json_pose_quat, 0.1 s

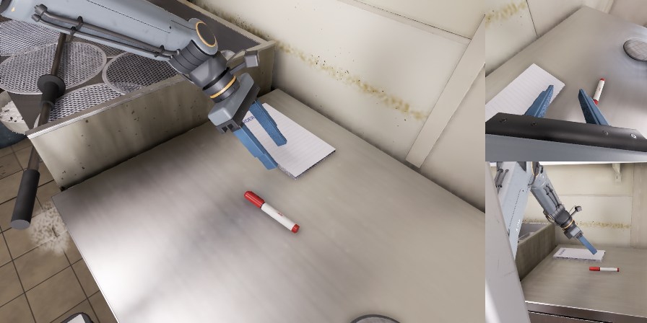R 824 -107 79, 35 -55 -76, -87 -48 -5, 64. Camera 440 -428 545, 47 52 -71, 76 -65 3
{"arm": {"position": [0.824, -0.107, 0.079], "rotation": [0.156, 0.803, -0.484, 0.312], "gripper": 0.064}}

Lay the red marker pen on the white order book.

{"arm": {"position": [0.776, -0.145, 0.073], "rotation": [0.205, 0.741, -0.566, 0.299]}}
